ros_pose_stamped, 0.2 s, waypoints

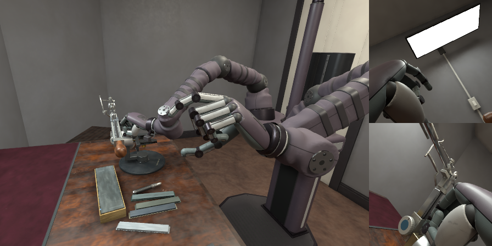R 819 -94 160, 56 -49 -66, 50 -44 75, 0, tips 22 46 89, 15 44 142, 6 35 80, -9 32 71, -22 31 63. L 724 424 361, 90 -29 -33, -34 0 -94, 45, tips 15 1 140, 15 -84 140, 7 -35 80, -9 -32 70, -22 -32 63. Camera 837 744 500, -33 -88 -33, -94 33 4
right_pose: {position: {x: 0.8188, y: -0.0939, z: 0.1602}, orientation: {x: 0.831, y: 0.375, z: 0.170, w: 0.374}}
right_gripper: {position: 0.0000}
right_thumb: {thumb_x: 0.0220, thumb_y: 0.0464, thumb_z: 0.0893}
right_index: {index_x: 0.0152, index_y: 0.0443, index_z: 0.1416}
right_middle: {middle_x: 0.0062, middle_y: 0.0350, middle_z: 0.0803}
right_ring: {ring_x: -0.0090, ring_y: 0.0322, ring_z: 0.0705}
right_little: {little_x: -0.0220, little_y: 0.0314, little_z: 0.0627}
left_pose: {position: {x: 0.7236, y: 0.4238, z: 0.3609}, orientation: {x: -0.513, y: 0.633, z: -0.486, w: 0.316}}
left_gripper: {position: 0.0452}
left_thumb: {thumb_x: 0.0153, thumb_y: 0.0007, thumb_z: 0.1398}
left_index: {index_x: 0.0148, index_y: -0.0843, index_z: 0.1404}
left_middle: {middle_x: 0.0069, middle_y: -0.0347, middle_z: 0.0798}
left_ring: {ring_x: -0.0088, ring_y: -0.0320, ring_z: 0.0699}
left_little: {little_x: -0.0224, little_y: -0.0318, little_z: 0.0627}

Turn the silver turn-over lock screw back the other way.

right_pose: {position: {x: 0.8188, y: -0.0958, z: 0.1716}, orientation: {x: 0.833, y: 0.376, z: 0.168, w: 0.370}}
right_thumb: {thumb_x: 0.0220, thumb_y: 0.0461, thumb_z: 0.0892}
right_index: {index_x: 0.0155, index_y: 0.0400, index_z: 0.1395}
right_middle: {middle_x: 0.0062, middle_y: 0.0349, middle_z: 0.0801}
right_ring: {ring_x: -0.0091, ring_y: 0.0324, ring_z: 0.0705}
right_little: {little_x: -0.0225, little_y: 0.0312, little_z: 0.0630}
left_pose: {position: {x: 0.7239, y: 0.4233, z: 0.3612}, orientation: {x: -0.512, y: 0.633, z: -0.486, w: 0.317}}
left_gripper: {position: 0.0450}
left_thumb: {thumb_x: 0.0147, thumb_y: 0.0005, thumb_z: 0.1390}
left_index: {index_x: 0.0149, index_y: -0.0849, index_z: 0.1402}
left_middle: {middle_x: 0.0069, middle_y: -0.0347, middle_z: 0.0792}
left_ring: {ring_x: -0.0093, ring_y: -0.0327, ring_z: 0.0693}
left_little: {little_x: -0.0224, little_y: -0.0318, little_z: 0.0628}
